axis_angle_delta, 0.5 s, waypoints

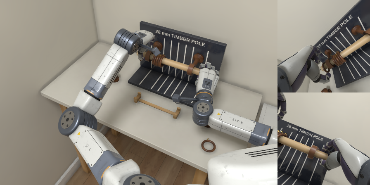R 684 200 180, 84 24 -49, 52 -9 85, 21, tips 15 30 123, 21 67 125, 4 67 125, -12 62 122, -27 64 109. L 678 435 236, 35 7 -93, -93 11 -34, 44, tips 15 -7 119, 15 -87 120, 6 -43 74, -10 -40 66, -21 -39 59. Base. Camera -138 130 866, 65 28 -71, 38 -93 -2

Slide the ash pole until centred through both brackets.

right position: 0.0 0.0 0.0; rotation: -0.75 -0.05 -0.66 0.1; gripper: 0.7; thumb: 0.3 2.7 -1.0; index: -0.1 -2.1 -0.7; middle: 0.0 -1.0 -0.3; ring: 0.0 0.0 0.0; little: 0.0 0.0 0.0
left position: 0.0 0.0 0.0; rotation: 0.88 -0.16 -0.44 0.7; gripper: 6.0; thumb: -0.2 1.3 0.5; index: 0.0 -1.2 0.5; middle: 0.0 0.0 0.0; ring: 0.0 0.0 0.0; little: 0.0 0.0 0.0
base: 0.0 0.0 0.0
